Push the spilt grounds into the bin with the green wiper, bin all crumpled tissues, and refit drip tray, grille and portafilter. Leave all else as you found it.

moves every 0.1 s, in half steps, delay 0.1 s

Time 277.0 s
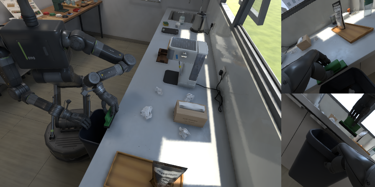C543 R427728407542590493590457491000t515538624i520554625m505552625r487551620l473561608e313687439 L471677393503597477405510530013t516470625i523443626m504443625r488445621l473446609e489641477

L577462507501476503500e520446518
L592466512501470503500
L597470512501468503500
L599470513500468504500
L599470513500468504500
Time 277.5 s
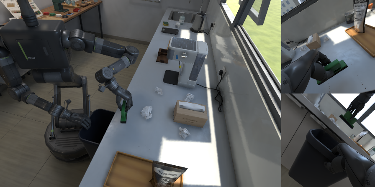C543 R427728407542590493590457491000t515538624i520554625m505552625r487551620l473561608e313687439 L495668396505597478400506505013t516470625i523443626m504443625r488445621l473446609e492631482

L599472513501466503500
L594472513501468503500e506484494
L586472511501472503500
L565478507501478503500
L541484505500486500500
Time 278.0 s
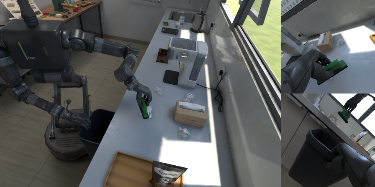C543 R427728407542590493590457491000t515538624i520554625m505552625r487551620l473561608e313688439 L521661400507598480403502477013t516470625i523443626m504443625r488445621l473446609e494627481

L517492503
Li497520491r501506497l501501500
hold
hold
L498498499500498500500t501470489i492519490l500502499
